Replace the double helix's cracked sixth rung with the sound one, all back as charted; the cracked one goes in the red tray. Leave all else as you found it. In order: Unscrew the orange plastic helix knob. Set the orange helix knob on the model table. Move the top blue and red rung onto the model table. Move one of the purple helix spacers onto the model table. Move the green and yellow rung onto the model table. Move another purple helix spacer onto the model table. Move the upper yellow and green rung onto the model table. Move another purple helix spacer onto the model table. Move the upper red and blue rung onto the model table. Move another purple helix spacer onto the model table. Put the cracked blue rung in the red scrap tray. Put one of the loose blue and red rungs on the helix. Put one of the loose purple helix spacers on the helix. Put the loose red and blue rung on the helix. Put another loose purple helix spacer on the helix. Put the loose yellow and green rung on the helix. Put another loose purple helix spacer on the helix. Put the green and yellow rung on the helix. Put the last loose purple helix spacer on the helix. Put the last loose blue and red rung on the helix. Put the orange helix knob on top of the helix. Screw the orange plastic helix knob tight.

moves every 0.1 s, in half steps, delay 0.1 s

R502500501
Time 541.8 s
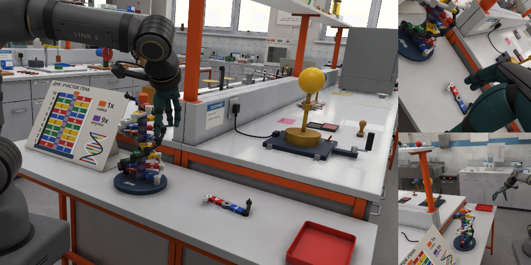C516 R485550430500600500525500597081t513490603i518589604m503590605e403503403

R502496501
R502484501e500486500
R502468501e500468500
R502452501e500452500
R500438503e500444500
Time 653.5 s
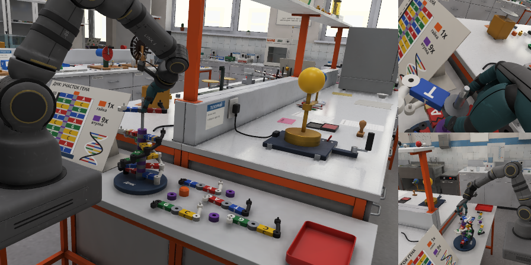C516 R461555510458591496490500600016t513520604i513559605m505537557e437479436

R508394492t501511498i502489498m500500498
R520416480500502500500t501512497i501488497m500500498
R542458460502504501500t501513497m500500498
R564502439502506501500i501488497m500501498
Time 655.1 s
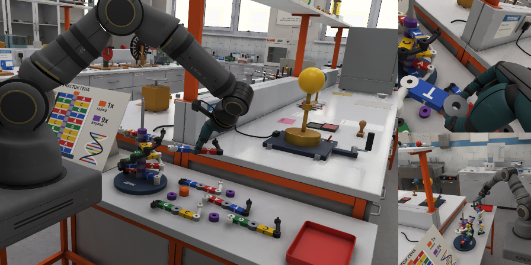C516 R506577470457590504509499600015t512520604i513558605m505538553e462494429

R590616396498542499500
R587616397499544497500
R584614399499544497500
R577606405499542497500
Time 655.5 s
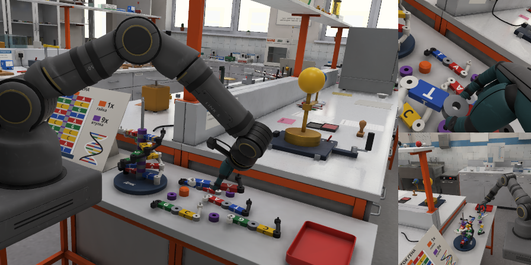C516 R520595454459590513530500595015t512520604i513558605m505538553e472507422

R563586423500536500500
R548564442500528500500
R529538465
hold
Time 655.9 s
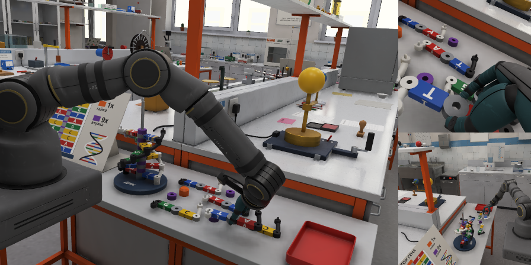C516 R531610441462590521548500588015t512520604i513558605m505538553e478520415

hold
R502500501499502497500t502513497
hold
hold
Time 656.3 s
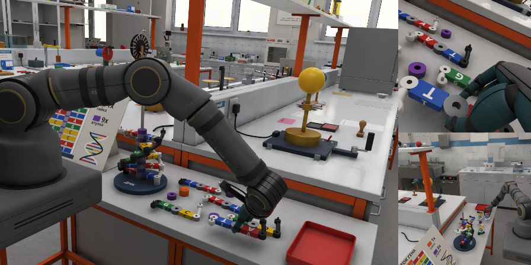C516 R533612439463590522551500586015t512520604i513558605m505538553e479523414

Rt502511498i501490498
Rt502507499i500494499
Rt502506499i500495499m500500501
Rt501505499m500500502
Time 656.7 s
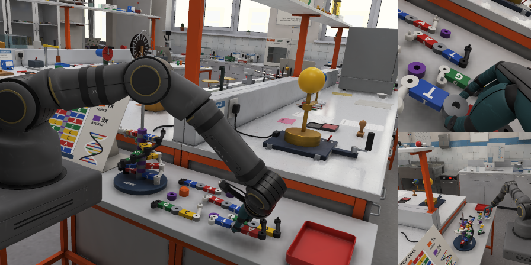C516 R533612439464591522552500586016t513520604i513559605m505538553e478522414

R500500500
hold
R500502500
R501516498503498499500
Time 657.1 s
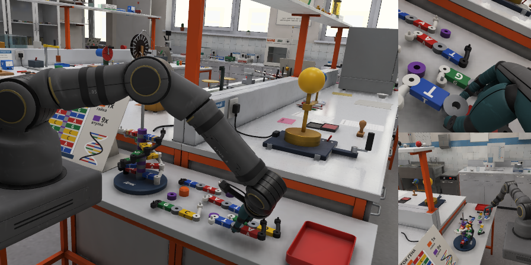C516 R533612439464591522552500586016t514520605i512559605m505538555e478522414

R501530498504496500500
R501536498
R501532498503496499500t500504499i501496499m500500501
R500522500t500502500i500499500m500500501
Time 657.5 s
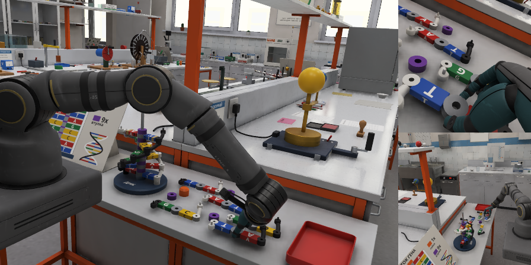C516 R533617439464590523550498586016t514520605i512559605m505538555e479526413

R500514500t500499500i500501500m500500499
Rt500499500i500501500m500500499
R500498500t500498500i500502500
R499478502t500497500i500503500e499484506
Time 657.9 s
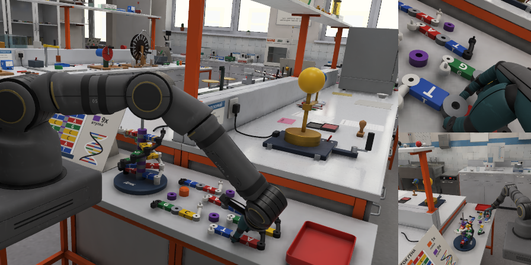C516 R534619439464590523549498587018t514518605i513561605m505538554e480529413

R499450502t500494500i500505500m500500502e495462511
R498408505m500499504
R493372510t499498500i500501500m500499506
R472356534500498500500m500500505
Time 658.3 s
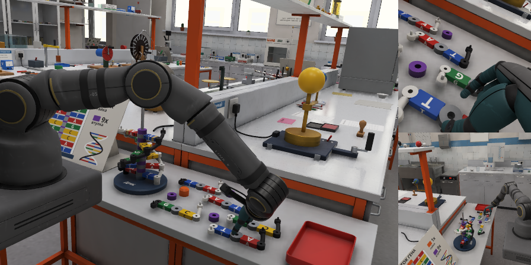C516 R533610439464591523550498587025t513513605i512565605m505537557e479524414

R449356561m500500504
R426368588499496502500
R413380603499494502500
R402388612499492502500m500500501
